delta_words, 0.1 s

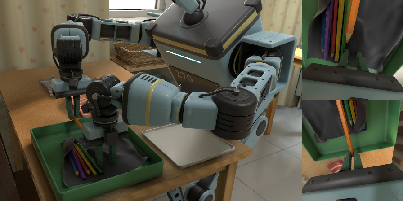R -227 436 864, 0 100 -1, -86 0 -52, 9. L -99 488 692, 1 100 0, 86 -1 52, 24. Base. Camera 506, 2 40 92, 100 -5 0

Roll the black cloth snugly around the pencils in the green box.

R right 0 close 2 L left 4 near 2 tipaway 0 B500500500
